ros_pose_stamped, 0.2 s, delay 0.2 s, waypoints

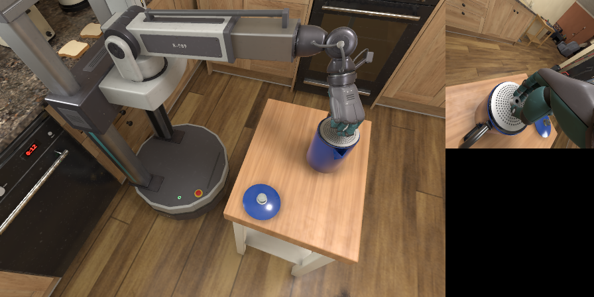R 733 -124 981, -1 3 -100, 52 -85 -3, 16, tips 15 31 122, 24 62 122, 6 61 123, -8 30 68, -17 31 60. Camera 571 -605 1550, -22 50 -84, 96 29 -8
pose: {position: {x: 0.7327, y: -0.1237, z: 0.9811}, orientation: {x: -0.963, y: -0.271, z: 0.001, w: 0.013}}
gripper: {position: 0.0160}
thumb: {thumb_x: 0.0148, thumb_y: 0.0307, thumb_z: 0.1218}
index: {index_x: 0.0241, index_y: 0.0623, index_z: 0.1224}
middle: {middle_x: 0.0064, middle_y: 0.0612, middle_z: 0.1227}
ring: {ring_x: -0.0079, ring_y: 0.0297, ring_z: 0.0681}
little: {little_x: -0.0170, little_y: 0.0308, little_z: 0.0605}

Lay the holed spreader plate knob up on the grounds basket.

pose: {position: {x: 0.7315, y: -0.1240, z: 0.9649}, orientation: {x: -0.963, y: -0.271, z: -0.001, w: 0.002}}
gripper: {position: 0.0016}
thumb: {thumb_x: 0.0148, thumb_y: 0.0359, thumb_z: 0.1209}
index: {index_x: 0.0235, index_y: 0.0591, index_z: 0.1217}
middle: {middle_x: 0.0063, middle_y: 0.0588, middle_z: 0.1219}
ring: {ring_x: -0.0082, ring_y: 0.0299, ring_z: 0.0671}
little: {little_x: -0.0161, little_y: 0.0310, little_z: 0.0615}
